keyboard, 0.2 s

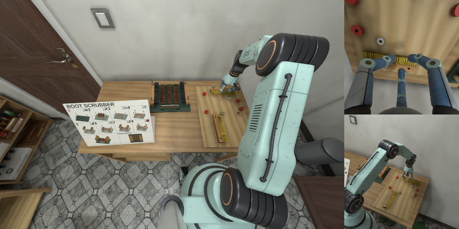R 370 642 540, -1 100 1, -94 -1 33, 33, tips 0 -25 146, 21 12 147, -22 12 146. Base. Head 0 62. Camera 741, 0 88 47, 100 0 0

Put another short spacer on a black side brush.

> d41 f12 s13 q3
